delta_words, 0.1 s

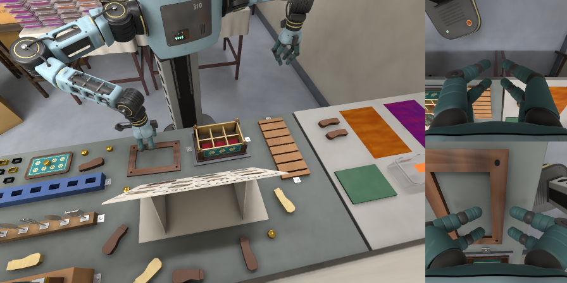R -250 657 450, 3 100 0, -14 0 99, 35, tips 19 -26 110, 19 26 110, -19 26 110, -19 -26 110. L 301 510 784, -1 100 0, 98 1 18, 15, tips 19 16 131, 19 -16 131, -19 -16 131, -19 16 131. Base. Camera 691, 0 82 57, 100 1 0

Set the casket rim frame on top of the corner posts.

R left 12 down 14 away 1 tipleft 1 close 1t500500500i500500500m500500500r500500500 L right 0 tipaway 0 open 1t500499500i500500500m500500500r500499500 B500500500
